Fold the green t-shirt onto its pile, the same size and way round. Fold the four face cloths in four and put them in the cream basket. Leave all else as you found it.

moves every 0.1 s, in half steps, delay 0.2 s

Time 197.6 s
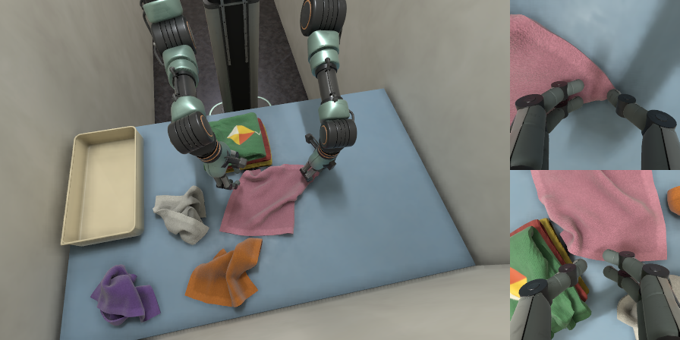C566 R487661316530595499474507404019t500482645i512518647m488518647e449611393 L552686329499600499587502549028t500523645i512479646m488478646e546604406

Lt500496500i500503500m500502501
Li500504500m500503501
Lt500495500
Lt500495500i500504500m500504500
Li500504500m500505500
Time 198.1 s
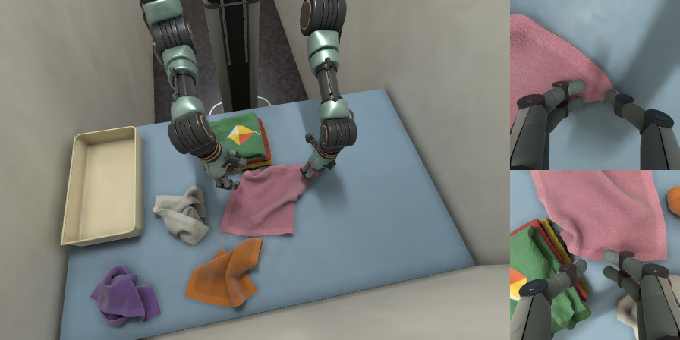C566 R487661316530595499474507404019t500482645i512518647m488518647e449611393 L552686329498600498587502549024t500520645i512481646m488478646e546604406

Lt500495500i500504500
Lt500495500i500504500
Li500505500m500504500
Lt500495500i500505500
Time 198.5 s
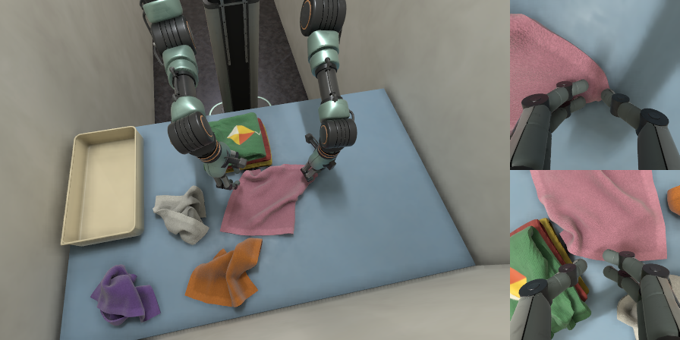C566 R487661316530595499474507404019t500482645i512518647m488518647e449611393 L552686329498600498587502549015t500515645i512484646m488481646e546604406

Lt500495500i500505500m500504501
Li500505500
Lt500495500i500505500m500503501
Lt500495500i500506500m500505500
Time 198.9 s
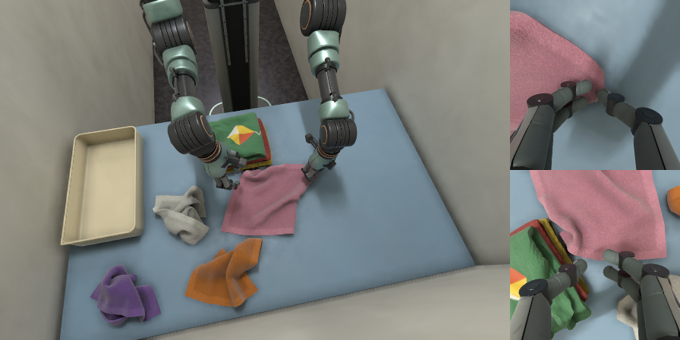C566 R487661316530595499474507404019t500482645i512518647m488518647e449611393 L552686329498600498587502549007t500510646i512489647m488484646e546604406

Lt500495500i500506499
Lt500494499i500507499m500505500
Lt500494499i500508499m500505500
Lt500498499i500503499m500502500
Lt500494497i500506497m500503499
